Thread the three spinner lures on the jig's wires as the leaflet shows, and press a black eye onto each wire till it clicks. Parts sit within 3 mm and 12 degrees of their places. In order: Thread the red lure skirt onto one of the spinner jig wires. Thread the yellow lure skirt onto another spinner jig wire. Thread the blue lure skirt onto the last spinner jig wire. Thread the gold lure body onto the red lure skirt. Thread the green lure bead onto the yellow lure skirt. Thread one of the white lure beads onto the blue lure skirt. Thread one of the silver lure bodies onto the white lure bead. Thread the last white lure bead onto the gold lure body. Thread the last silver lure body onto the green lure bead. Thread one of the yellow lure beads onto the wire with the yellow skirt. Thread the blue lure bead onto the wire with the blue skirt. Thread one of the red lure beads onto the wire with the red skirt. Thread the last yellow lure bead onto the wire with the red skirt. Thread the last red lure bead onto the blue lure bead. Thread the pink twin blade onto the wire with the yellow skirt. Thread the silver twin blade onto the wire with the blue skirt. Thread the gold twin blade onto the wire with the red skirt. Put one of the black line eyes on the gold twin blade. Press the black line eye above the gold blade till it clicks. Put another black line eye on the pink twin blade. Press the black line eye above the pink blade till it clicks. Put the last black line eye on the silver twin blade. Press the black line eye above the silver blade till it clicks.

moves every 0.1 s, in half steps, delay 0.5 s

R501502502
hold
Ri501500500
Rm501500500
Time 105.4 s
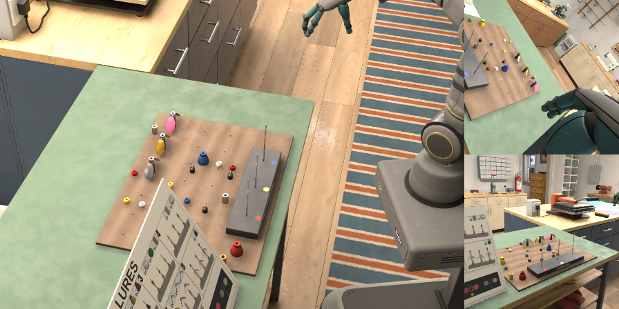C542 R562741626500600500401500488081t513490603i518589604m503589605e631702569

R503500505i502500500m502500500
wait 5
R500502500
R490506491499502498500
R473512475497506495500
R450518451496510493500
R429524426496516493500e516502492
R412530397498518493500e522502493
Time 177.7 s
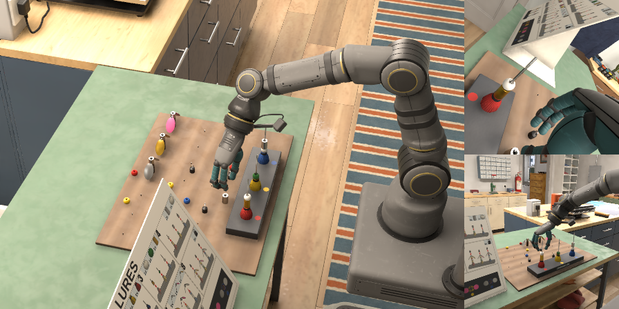C542 R504787547500600500443500417023t513521604i521557606m506557605e585712551

hold
R500510500
R500524500
R500540502
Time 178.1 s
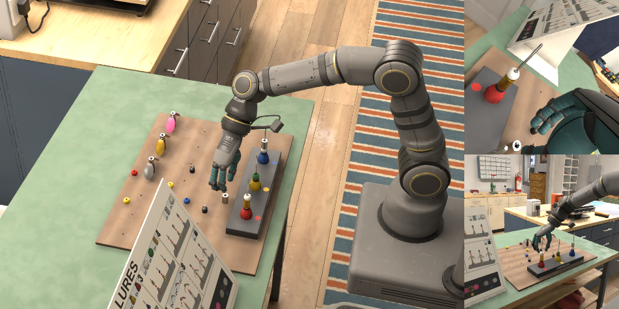C542 R504788547500600500445500417023t513521604i521557606m506557605e585712551

R500550502
R500550502
R500542502t500503500i499496500m500498500
R500530500t500505500i499494500m500495500
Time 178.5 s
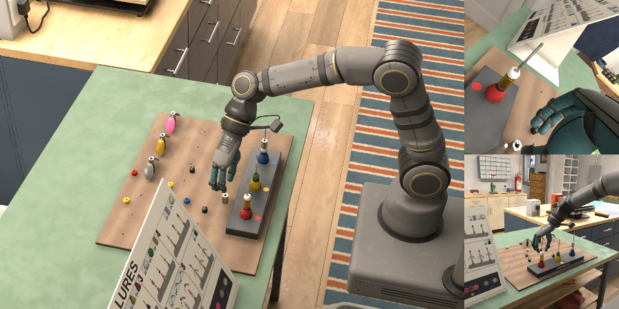C542 R503789547500600500445500416023t513521604i521557606m506557605e584712551

R500518500t500505500
Rt500505500i500494500m500495500
R500504502t500504500i500494500m500495500
Rt500504500i500494500m500495500
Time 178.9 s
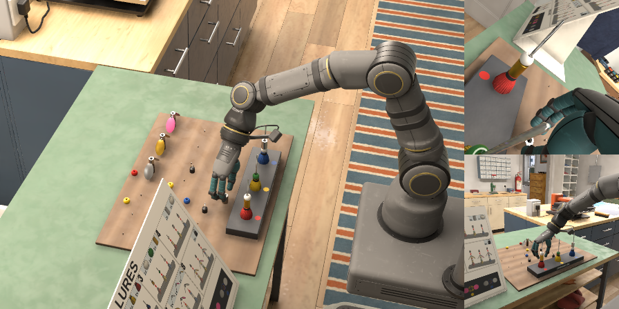C542 R503797547500600500445500416022t513522604i520556606m506557605e581714551

Rt500505500i500493499m500495500
Rt500499500i500499499m500495500
Rt500504499i499497499m500499500
R500500500t501506498i499497499m499500499
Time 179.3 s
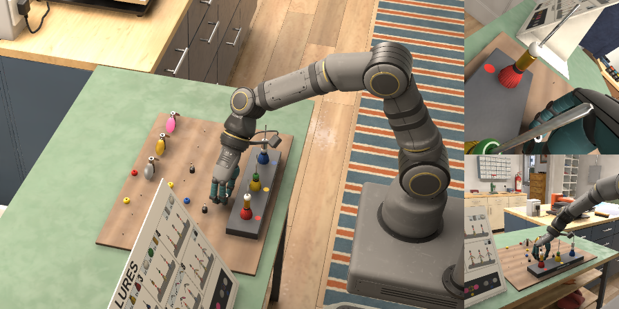C542 R503799547500600500445500416010t513527605i520549606m506551605e580714552

Rt501508498i499496499m499499499
R500500498
Rt501506499
hold
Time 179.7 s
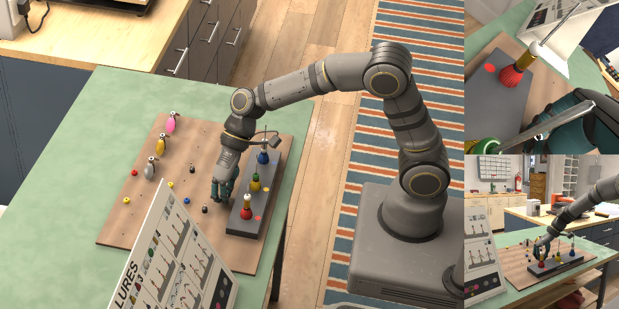C542 R503799548500600500445500416008t512527605i520546606m506547606e580714552

hold
hold
R500484502500502500500
R501464502500506500500
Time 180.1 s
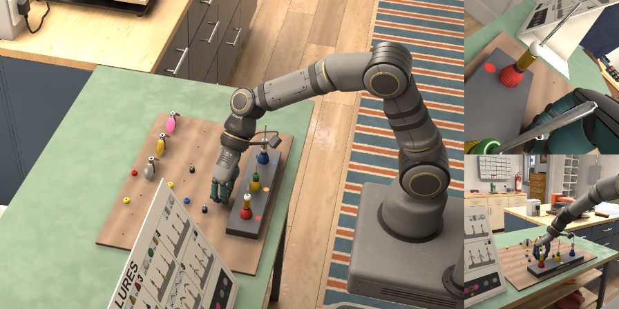C542 R503799547500600500445500416006t512529605i520546606m505548605e580714552

R505426503500514500500
R515398506500524500500
R530378513500530500500
R547374519500536500500
R562378525500536500500
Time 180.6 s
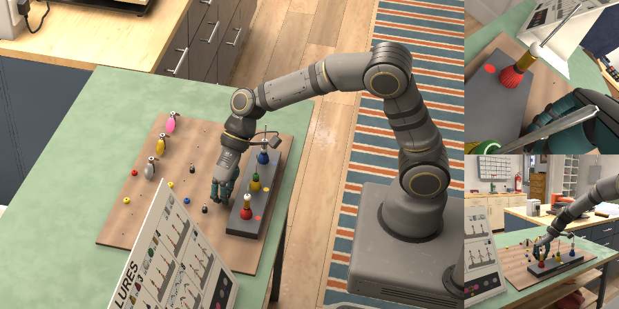C542 R503798547500600500445500417006t512529605i520546606m505548605e581713551

R570390527500534500500
R568418526500528500500
R556448524500522500500
R538476515499514498500
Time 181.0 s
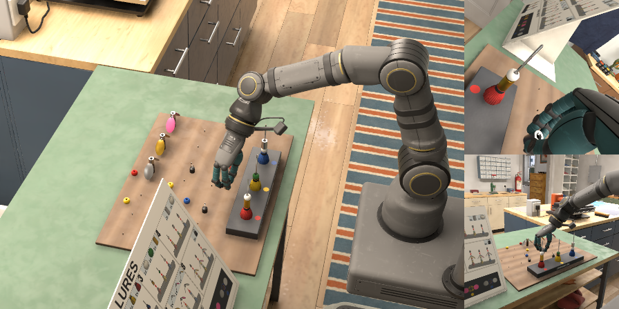C542 R506783548500600500435500424006t512529605i520546606m505548605e594709550

hold
R507498506
hold
hold
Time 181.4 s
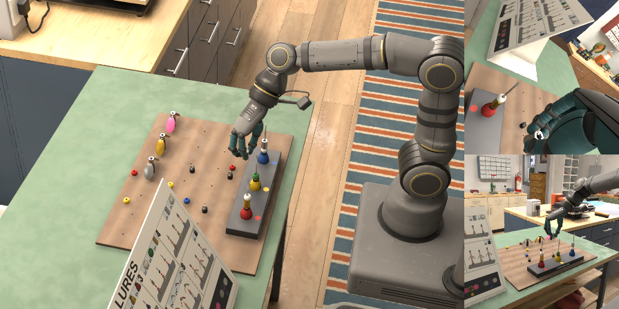C542 R517766552499600500423499437006t512529605i520546606m505548605e610707548

hold
hold
hold
hold
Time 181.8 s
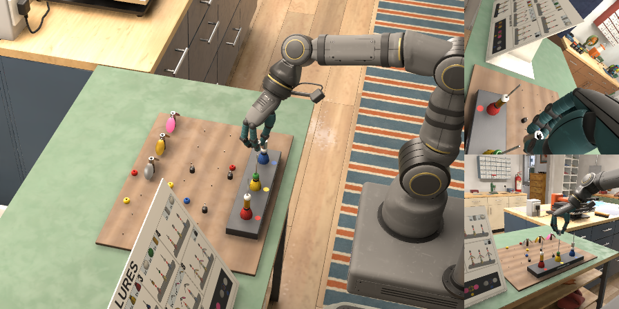C542 R520765554500600500420500440006t512529605i520546606m505548605e613708548

R498498501
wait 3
R500510502
R500520500
R500528500
R500528500
R500530502
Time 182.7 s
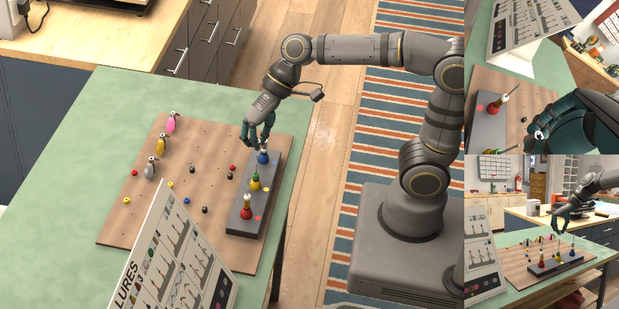C542 R520764554500600500420500440006t512529605i520546606m505548605e613708548

R500534502
R498550501
R498564500
R498564501
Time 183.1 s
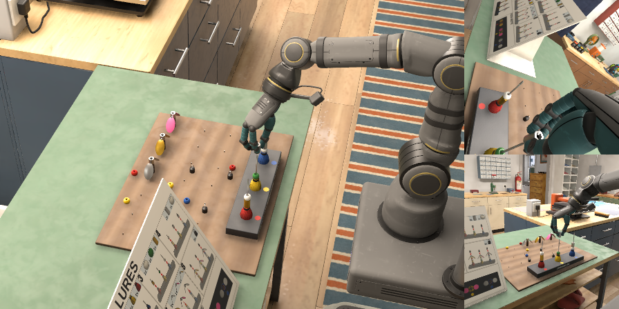C542 R520768554500600500420500440006t512529605i520546606m505548605e612708548

R500554502t501504499
R500538502t500502500i500499500m500499500
R500524500t500499500i500501500m500501500
Rt500499500i500502500m500502500
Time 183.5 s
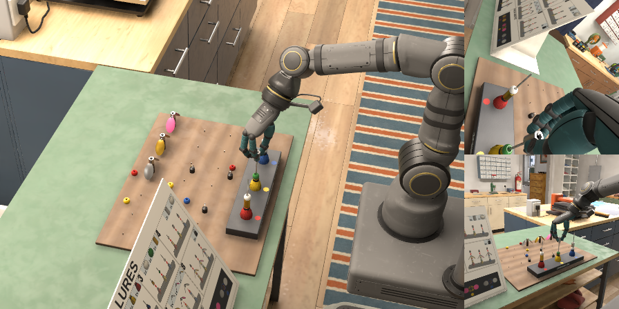C542 R520775554500600500420500440006t512528605i520546606m505548605e611708548

Rt500498500i500502500m500503500
Rt500498500i500503500m500503500
Rt500495500i500507500m500506500
Rt500495499i500509499m500507499
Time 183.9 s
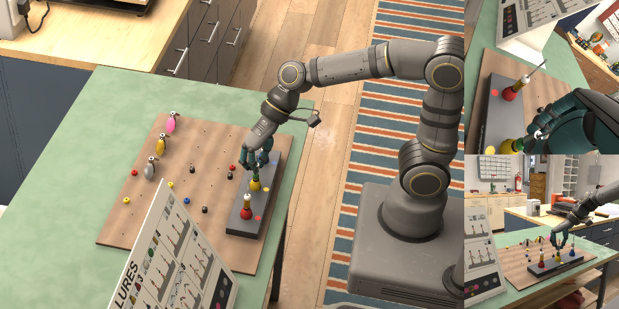C542 R520782554500600500420500440007t512528605i520547606m505548606e608707549

hold
Rm500503500
hold
R500490502t501500500
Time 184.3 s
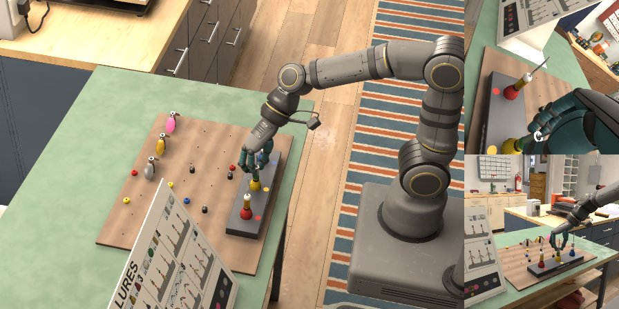C542 R520783554500600500420500440013t512525605i520550606m505552606e608707549

R500470502
R495440503
R487404503
R462402505
R422428508
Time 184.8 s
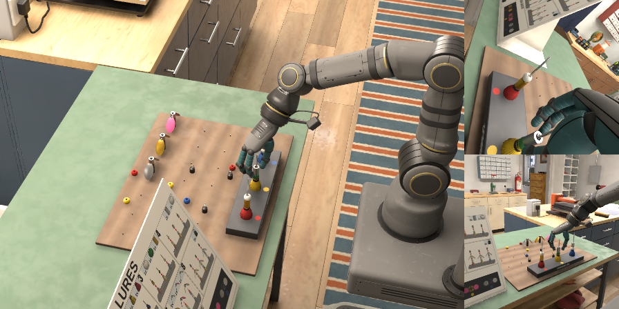C542 R520783554500600500420500440024t512521604i520557605m505557605e608707549

R386476512500500500500
R367522513
R365556515
R367576513
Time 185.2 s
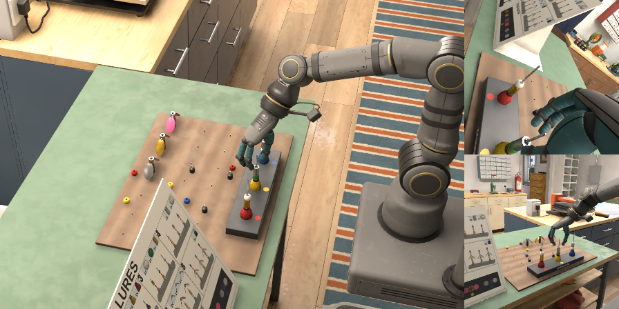C542 R519773554500600500420500440023t513521604i520557605m505557605e610707548

R371588514
R373592515
R388584512
R409568509
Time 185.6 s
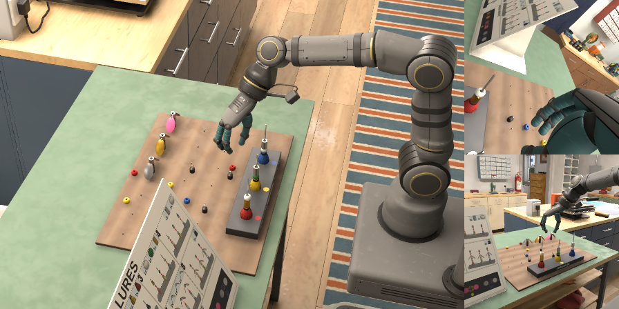C542 R502769555501600500420500440023t513521604i520557605m505557605e592710550

R439546506
R466526504
hold
hold
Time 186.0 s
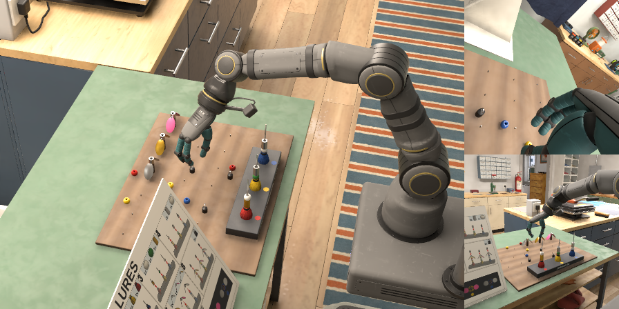C542 R482782558501600500420501440023t513521604i520557605m505557605e572719553

hold
hold
R500510502
R500522502
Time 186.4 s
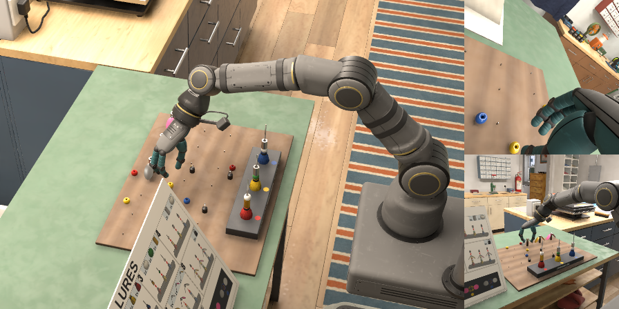C542 R472789558500600500420500440023t513521604i520557605m505557605e564725555

R500538502
R500548502
R501550502
R501544502t500503500i500498500m500497500
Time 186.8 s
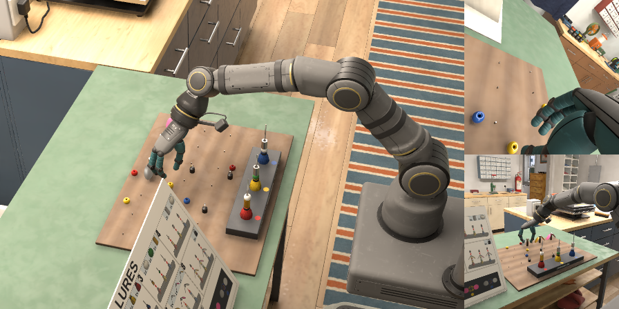C542 R472789558500600500420500440023t513521604i520557605m505557605e564725555

R502530500t500505500i500496500m500495500
R500518500
Rt500504500i500496500m500495500
Rt500504500i500496500m500495500
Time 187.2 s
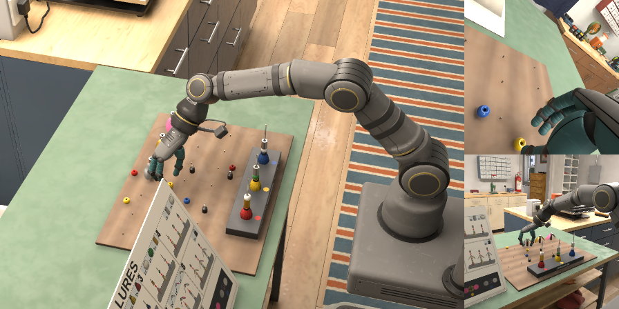C542 R472796558500600500420500440023t513521604i520557605m505557605e563727555

Rt500504500i500496500m500495500
Rt500504500i500496500m500495500
Rt499500500i500499500m500495500
Rt500503499i499499500m500499499
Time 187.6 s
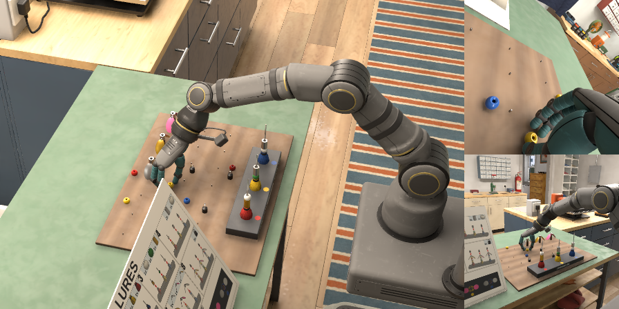C542 R472800559500600500420500440014t513526604i520554605m505552605e562728556

R500492500t500508497i499497499m500498498
R502476500i499498499m500499498
R516456500t500506498i499497499m500498499
R544436496i499496499
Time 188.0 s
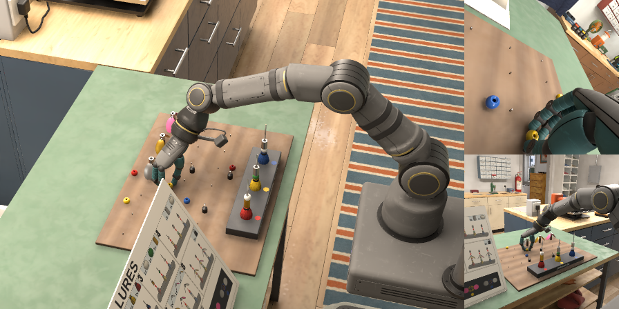C542 R472800559500600500420500440009t513528605i521551605m505548606e562728556

R576426493
R599424491t501504499
R611426490t501505499m500498499
R617428491t501506499i499495498
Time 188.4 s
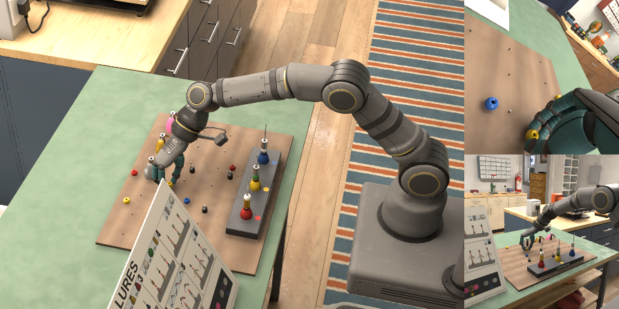C542 R472798558500600500420500440007t513530604i520551605m505547605e563727556

R620428490
R620430490t501507498m500498499
R618430489
R616432489
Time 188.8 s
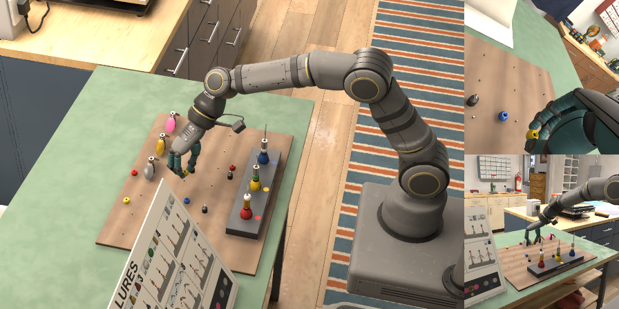C542 R485786557499600500420499441007t513530604i520551606m505547605e576716553

R603440492
R582452493
R554468497
R529482499
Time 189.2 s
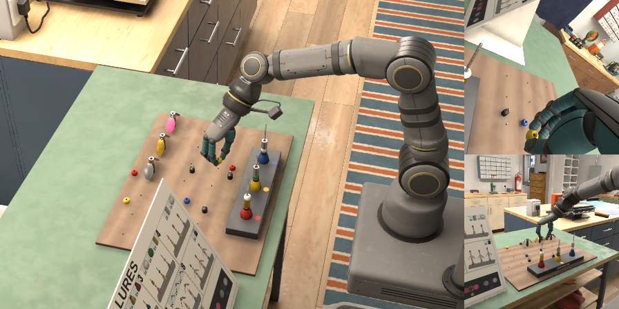C542 R504775555499600500420499441006t513530604i520551605m505547605e596709550

hold
hold
hold
hold
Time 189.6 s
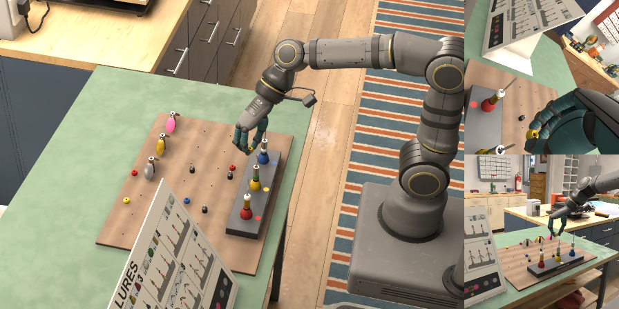C542 R518767554499600500420499440006t513530604i520551605m505547605e611708548

R499510504
R501520506
R501528506
R501530504
R499534504
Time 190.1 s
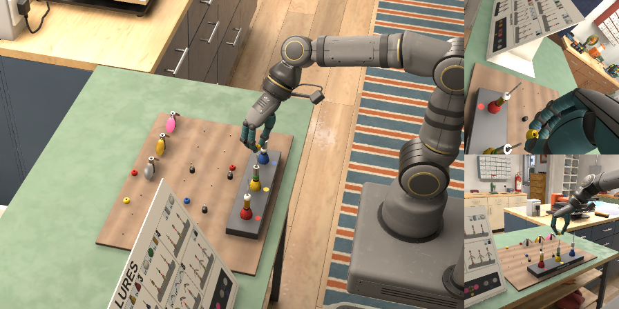C542 R520766554500600500420500440006t513530604i520551605m505547605e612708547

R498540501
R498544501
R500542502t501505499i500496499m500499500
R500534500t500502500i500499500
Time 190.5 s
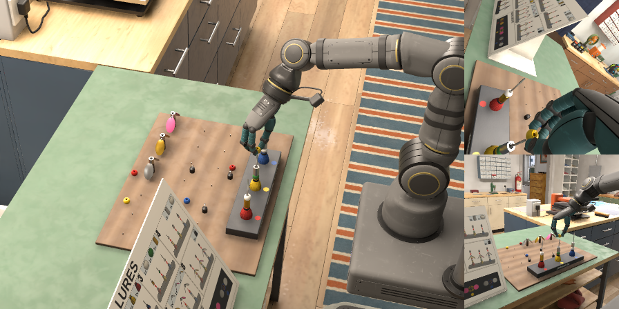C542 R520769555500600500420500440006t513530604i520551605m505547605e612708548

R500522500t500499500i500501500m500501500
R500512500t500499500i499501500m500501500
Rt500498500i500502500m500502500
Rt500498500i500503500m500503500
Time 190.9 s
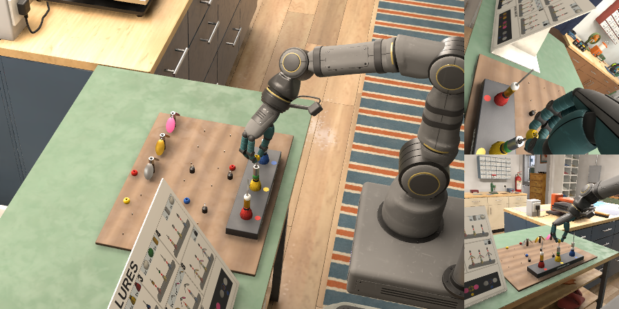C542 R520776555500600500420500440006t513530604i520551605m505547605e610707548

Rt500494500i500506500m500508500
Ri500504500m500508500
Ri500502500
hold
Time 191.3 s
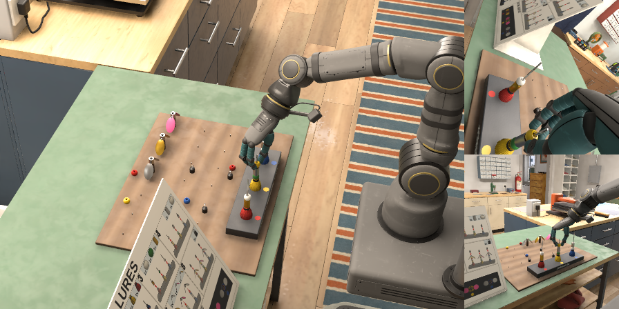C542 R520779555500600500420500440009t512528605i520553605m505548605e609707548

R500490502
R500472502t500499500
R488448499
R468428494
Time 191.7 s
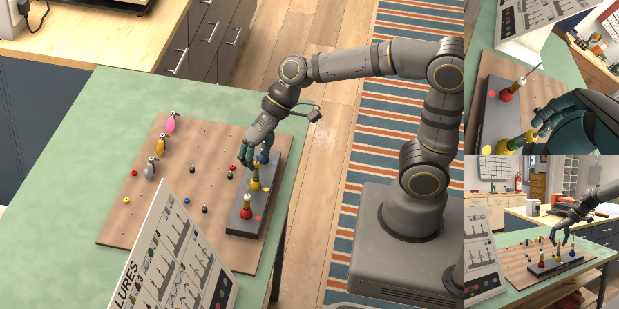C542 R520779555500600500420500440021t512523605i520557605m505556605e609707548

R441444488
R412490483
R392538478
R380570476
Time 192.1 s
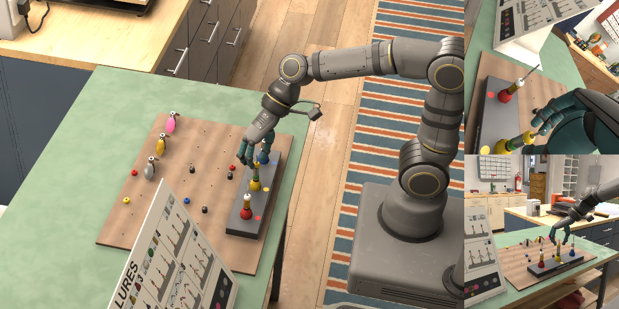C542 R520775555500600500420500440022t512522605i520557605m505557605e610707548

R378582475
R378586475
R391580476
R412566483
